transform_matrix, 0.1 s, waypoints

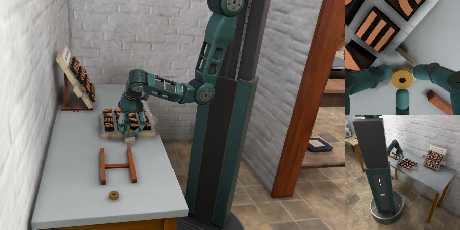R 288 -243 52, 0 0 -100, 60 80 0, 32, tips 0 -25 152, 21 12 152, -21 12 152. Base. Camera 1215 411 637, -81 -41 -41, -49 87 9
matrix: -0.804 0.595 0.003 0.288 0.595 0.804 0.004 -0.243 0.000 0.005 -1.000 0.052; gripper: 0.032; thumb: 0.000 -0.025 0.152; index: 0.021 0.012 0.152; middle: -0.021 0.012 0.152
base: 0.000 0.000 0.000

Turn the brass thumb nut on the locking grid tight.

matrix: -0.910 0.415 0.002 0.289 0.415 0.910 0.004 -0.239 0.000 0.005 -1.000 0.052; gripper: 0.046; thumb: 0.000 -0.031 0.153; index: 0.027 0.016 0.153; middle: -0.027 0.016 0.152
